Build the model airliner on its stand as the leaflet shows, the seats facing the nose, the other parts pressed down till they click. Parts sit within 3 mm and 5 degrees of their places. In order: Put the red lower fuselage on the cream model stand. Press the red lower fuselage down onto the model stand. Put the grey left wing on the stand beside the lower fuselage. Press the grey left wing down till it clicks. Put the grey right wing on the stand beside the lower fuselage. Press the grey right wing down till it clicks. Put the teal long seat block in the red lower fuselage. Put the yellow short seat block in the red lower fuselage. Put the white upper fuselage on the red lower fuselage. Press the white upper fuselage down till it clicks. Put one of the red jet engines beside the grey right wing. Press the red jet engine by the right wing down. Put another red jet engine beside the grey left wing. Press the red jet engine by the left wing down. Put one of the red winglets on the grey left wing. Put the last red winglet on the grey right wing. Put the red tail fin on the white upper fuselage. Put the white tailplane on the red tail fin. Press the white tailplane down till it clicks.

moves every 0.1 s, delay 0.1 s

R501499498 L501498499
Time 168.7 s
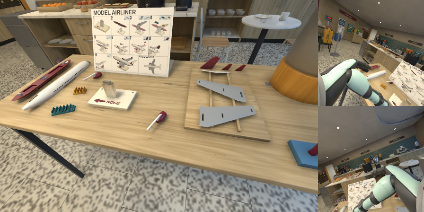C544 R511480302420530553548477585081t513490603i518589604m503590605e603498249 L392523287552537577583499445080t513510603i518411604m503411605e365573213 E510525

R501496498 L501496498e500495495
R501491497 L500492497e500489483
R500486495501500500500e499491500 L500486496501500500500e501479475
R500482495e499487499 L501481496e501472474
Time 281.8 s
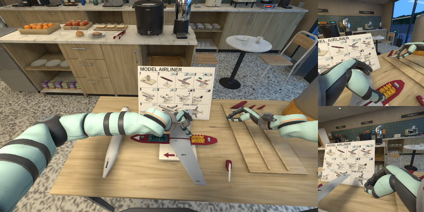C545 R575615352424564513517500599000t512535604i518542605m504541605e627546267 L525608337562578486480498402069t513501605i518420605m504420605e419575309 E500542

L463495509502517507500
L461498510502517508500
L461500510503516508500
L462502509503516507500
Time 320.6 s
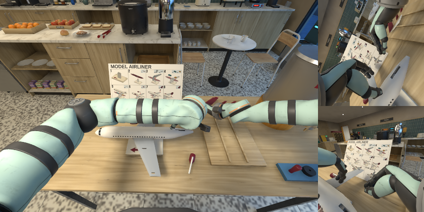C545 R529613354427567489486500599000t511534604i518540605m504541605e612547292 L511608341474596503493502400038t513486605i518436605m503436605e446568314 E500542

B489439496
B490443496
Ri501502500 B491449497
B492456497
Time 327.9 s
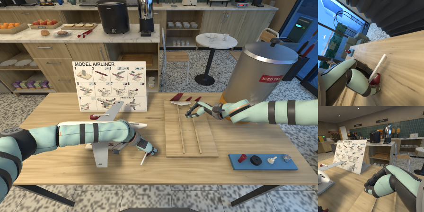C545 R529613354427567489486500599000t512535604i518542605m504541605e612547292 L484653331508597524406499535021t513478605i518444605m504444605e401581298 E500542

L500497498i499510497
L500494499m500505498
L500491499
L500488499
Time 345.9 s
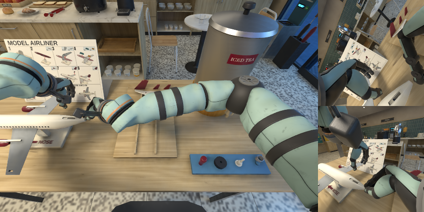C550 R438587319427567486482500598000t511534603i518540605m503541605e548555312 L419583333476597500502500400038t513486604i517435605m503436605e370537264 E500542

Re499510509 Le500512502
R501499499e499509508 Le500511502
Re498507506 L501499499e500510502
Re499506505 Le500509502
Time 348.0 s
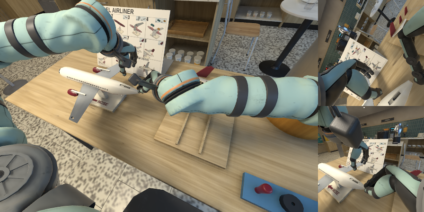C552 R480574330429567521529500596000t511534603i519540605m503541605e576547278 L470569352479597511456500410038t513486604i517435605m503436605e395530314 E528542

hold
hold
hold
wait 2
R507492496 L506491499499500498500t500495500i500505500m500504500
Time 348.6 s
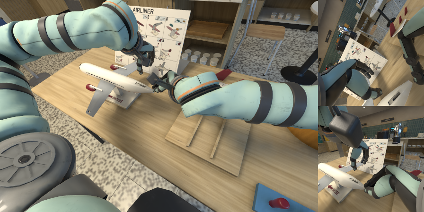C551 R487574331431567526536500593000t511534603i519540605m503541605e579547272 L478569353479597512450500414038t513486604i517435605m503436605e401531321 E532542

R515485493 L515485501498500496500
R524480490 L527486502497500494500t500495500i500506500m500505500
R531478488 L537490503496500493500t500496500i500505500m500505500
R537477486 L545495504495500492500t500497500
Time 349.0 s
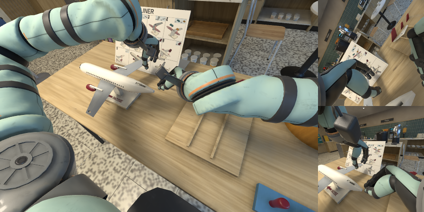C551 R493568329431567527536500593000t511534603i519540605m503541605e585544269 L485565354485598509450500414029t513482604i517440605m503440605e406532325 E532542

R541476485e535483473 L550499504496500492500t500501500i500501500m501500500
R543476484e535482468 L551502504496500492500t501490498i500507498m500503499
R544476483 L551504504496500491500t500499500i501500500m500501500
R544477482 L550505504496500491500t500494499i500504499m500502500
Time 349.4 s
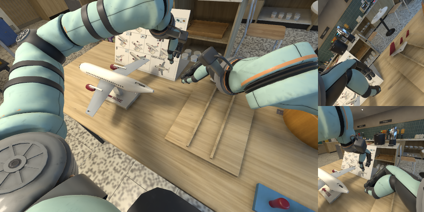C552 R510559323431567527536500593000t511534603i519540605m503541605e599536258 L506565357496600501450499413023t513479604i517444605m504443605e422537335 E532542

R544479482 L550508504496500491500t499502501i500497501m500499501
R545480483 L551510505497500491500
R545482483 L550511505497500491500
R544485484 L549512504496500491500
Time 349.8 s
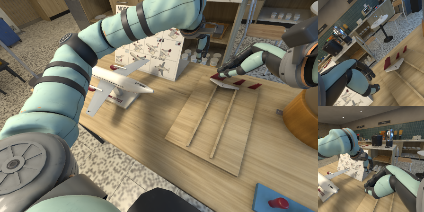C551 R530550316431567527536500593000t511534603i519540605m503541605e612532240 L529569359509599494450499413020t513477604i518445605m503444605e441544339 E532542

R542488484 L549513504496499491500t500501500
R536494486 L548515504497499491500
R529500489 L548517504497500491500
R518506493 L546520504496500491500
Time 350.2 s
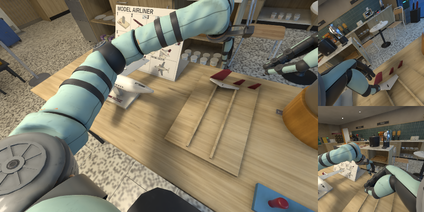C551 R549546310431567527536500593000t511534603i519540605m503541605e619531221 L551575361521597487450499413022t512478604i518444606m503443605e458551339 E532542

R509509496i500501500 L545522504496500491500
R503506498 L541524503497499491500
L536525502497499491500
L528525501497500491500
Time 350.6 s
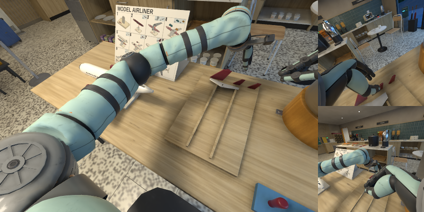C551 R554549308430567526536500593000t511534603i518540605m503541605e620533216 L572585363532593480450498413022t512478604i518444606m503443605e474558334 E532542

L520523501497499492500
L511519500498499494500
L505515500499500495500
L501508499
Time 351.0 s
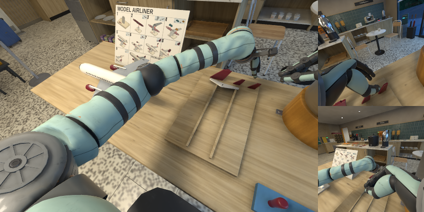C551 R554549308431567526536500593000t511534603i518540605m503541605e620533216 L583596363542587475450499413022t512478604i518444606m503443605e483565328 E532542

hold
L498499500
hold
hold
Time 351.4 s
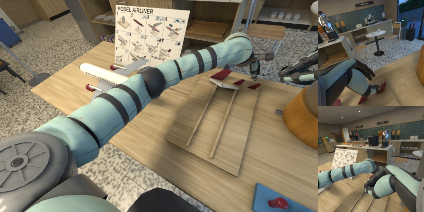C551 R554549308431567526536500593000t511534603i518540605m503541605e620533216 L584597363543587475450500413022t512478604i518444606m503443605e483565328 E532542

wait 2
R497499500i500502500 L497498499
R496499501
L497498499
hold
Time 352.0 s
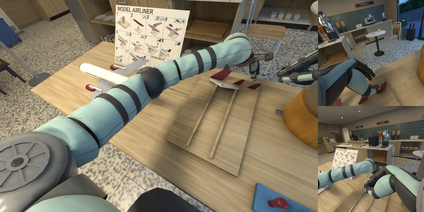C551 R554549308430567526535500594000t511534603i518540605m503541605e620533216 L583597363543587475450500413022t512478604i518444606m503443605e482565328 E532542

R499498499
hold
L500502498
L502511497
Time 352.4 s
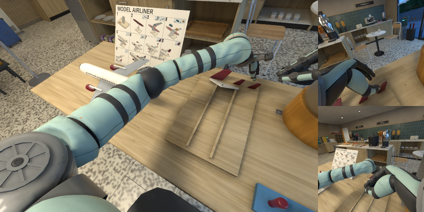C551 R554549308431567526535500593000t511534603i518540605m503541605e620533216 L583598363543587475450500413022t512478604i518444606m503443605e482565328 E532542

L504517496500501500500
L504517495
L503515496
L502512497
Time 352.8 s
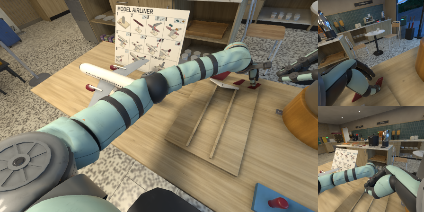C551 R554549308431567526536500593000t511534603i518540605m503541605e620533216 L585605362543587475449500414022t512478604i518444606m503443605e484568326 E532542

Rt500502499 L501507497
L500504498
hold
L499499499
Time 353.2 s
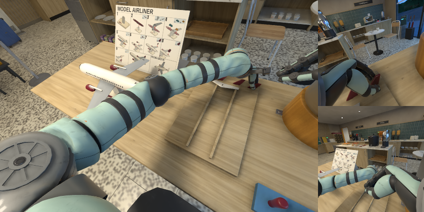C551 R554549308431567526536500593000t511533603i518540605m503541605e620533216 L587609361543587475449500414022t512478604i518444606m503443605e486570325 E532542

hold
hold
Lt500498500i500503500m500503500
Lt500495500i500506500m500505500
Lm500506500
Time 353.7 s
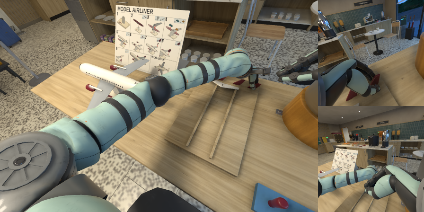C551 R554549308431567526536500593000t511533603i518540605m503541605e620533216 L587609361543587475449500414020t513477604i518445606m503445606e486570324 E532542

Lt500496500i500506500m500506500
Rt501503499 Lt500496500i500506500m500506500
Lt500496500i500506500m500506500
Lt500496500i500507499m500506499
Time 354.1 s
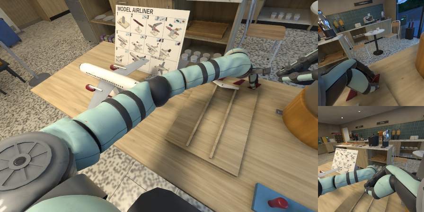C551 R554549308431567526536500593000t511533603i518540605m503541605e620533216 L587609361543587475449500414007t513472604i518452606m503452606e486570324 E532542

Lt500496500m500505499
Lt500499499i500502499m500501499
Ri500501500 Lt501494498i500503499m500501499
Lt501490496i499505497m500503498
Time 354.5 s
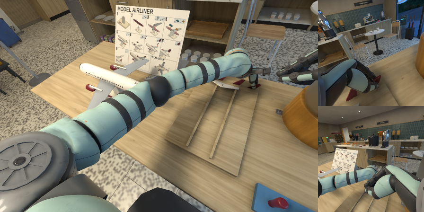C551 R554549308431567526536500593000t511534603i518540605m503541605e620533216 L587609361543587475449500414003t512471605i518456605m503455605e486570324 E532542

Lt501490497i499506498
hold
L498497498i500507498
L498495498
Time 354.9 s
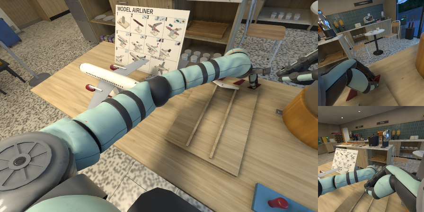C551 R554549308431567526536500593000t511534603i518540605m503541605e620533216 L587609361543587475449500414001t513469604i517456606m503455605e486570324 E532542

L498493499
L498490499
L498485499
L499481499
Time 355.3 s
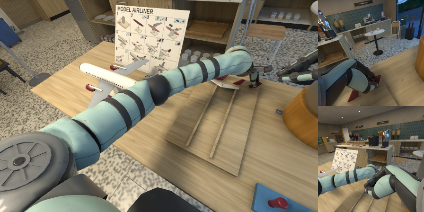C551 R554549308431567526536500593000t511534603i518540605m503541605e620533216 L587606361543587475449500414001t513469604i518457606m503455605e486569325 E532542

L499478499
L498477499
L498479499
L498483499e501490503
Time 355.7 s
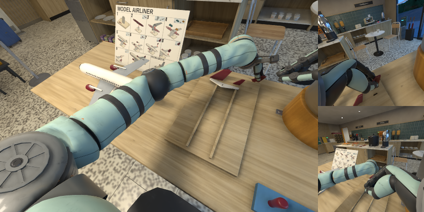C551 R554549308431567526536500593000t511534603i518540605m503541605e620533216 L587597361543587475450500414001t513469604i518457606m503455605e485566326 E532542

L498489499
hold
Ri501501500
hold
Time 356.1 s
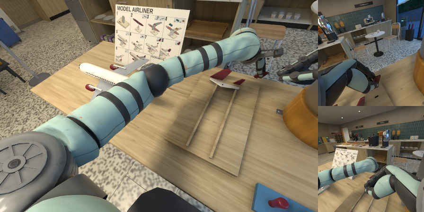C551 R554549308431567526536500593000t511534603i519540605m503541605e620533216 L586594361543587475449500414001t513469604i518457606m503455605e485563327 E532542

hold
Le503504496
Le505508494
Le505509494
L497493504
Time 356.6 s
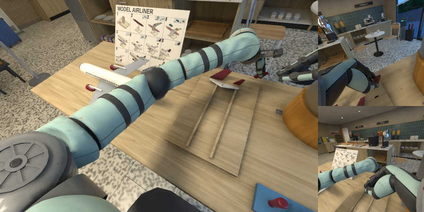C551 R554549308431567526536500593000t511534603i519540605m503541605e620533216 L587594361543587475449500414001t513469604i518457606m503455605e486566326 E532542

L494484509
L483479509
L469479505500499500500
L457480501
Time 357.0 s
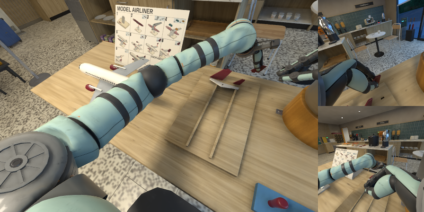C551 R554549308430567526536500593000t511534603i519540605m503541605e620533216 L581588365543587475450500414001t513469604i518457606m503455605e483564328 E532542

L450482497
L448484494499500500500
L448486492
L448487491499500500500
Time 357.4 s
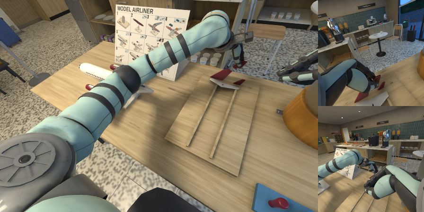C551 R554549308430567526535500593000t511534603i519540605m503541605e621533216 L561581363544587476451501413001t513469604i518457606m503455605e464567335 E532542

L448488490
L448489489499500501500
L448491489
L449491488
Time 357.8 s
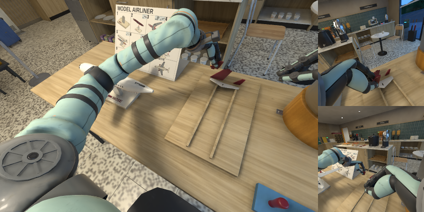C551 R554549308430567526535500594000t511534603i519540605m503541605e621533216 L535576358544587477452501412001t513469604i518457606m503455605e435566336 E532542

L449491488498500501500
Ri500501500 L448492487
L448493487
Rt501503500 L448494487499500500500
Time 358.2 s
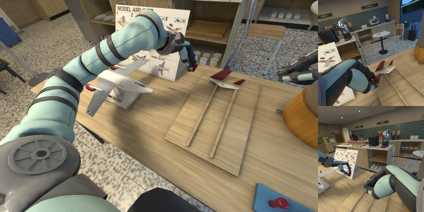C551 R554549308430567526535500594000t511534603i519540605m503541605e621533216 L515573354544586476452500412001t513469604i518457606m503455605e418562333 E532542

L448494486e450482471
L448495485499500501500e453477466
Rt501503499 L449496485e455477461
L450497484499500501500e462493460
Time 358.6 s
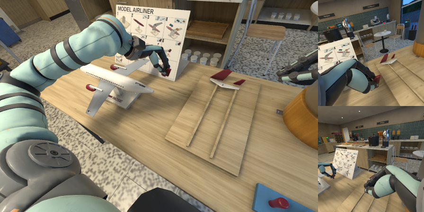C551 R554549308431567526535500594000t511534604i519540605m503541605e621533217 L493571348545586476453500412001t513469604i518457606m503455605e395553319 E532542

L450497484e469520462
L450498484499500501500e475530463
L449499484e479529461
L449500484499500501500
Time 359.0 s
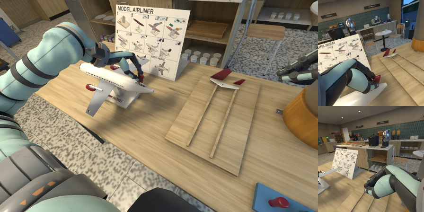C551 R554549309430567526535500594000t511534604i519540605m503541605e621533217 L471570342545586476454499411001t513469604i518457606m503455605e380559301 E532542

Ri500502500 L449501483
L450503481499499501500
L451505481
L453508482
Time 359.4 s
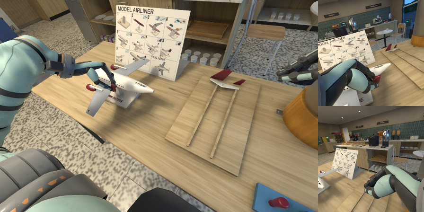C551 R554549309431567526535500594000t511534603i518540605m503541605e621533217 L448572335545586477455499411001t513469604i518457606m503455605e374572282 E532542

L457510482t502491497i499507497e499515463
L465513483499500501500e501513467
L473514485e503512472
L482513488e504510480
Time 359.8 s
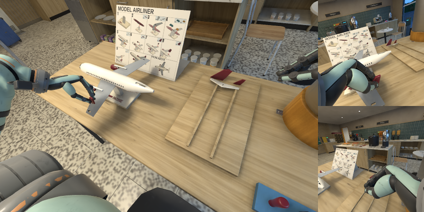C551 R554549309431567526535500593000t511534603i518540605m503541605e621533217 L431577327545586476455499411001t513469604i518457605m503455605e373579264 E532542

L490511490499500501500e503508486
L495506494
L499501498
hold
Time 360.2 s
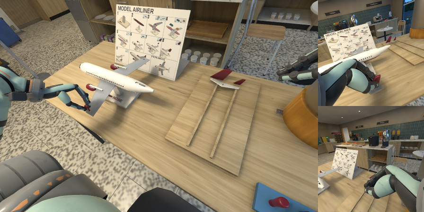C551 R554549309431567526536500593000t511534603i518540605m503541605e621533217 L427581324544586476455498411001t513469604i518457605m503455605e375583257 E532542

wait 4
L501499499
hold
hold
L500499499501499499500
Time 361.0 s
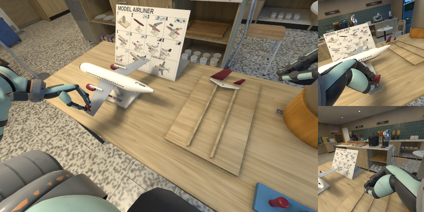C551 R554549309431567526536500593000t511534603i518540605m503541605e621533217 L427582324544586475455497411001t513469604i518457605m503455605e375583257 E532542

L500500499502499499500
L500501499
L500501499
L500501499
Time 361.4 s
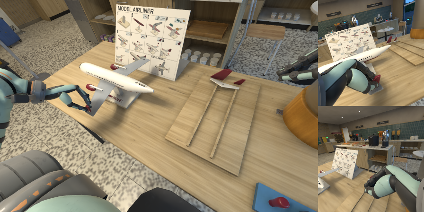C551 R554549309431567526536500593000t511534603i518540605m503541605e621533217 L427582324545586477456499410001t513469604i518457605m503455605e376585256 E532542

L501502499
L501502499
L500501499
hold
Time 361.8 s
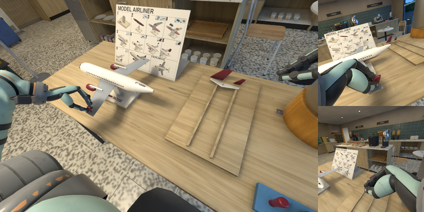C551 R554549309431567526536500593000t511534603i518540605m503541605e621533217 L427584325545586477456499410001t513469604i518457605m503455605e376586256 E532542

hold
L500499498
hold
L500499499t502488496i499509496m501504499
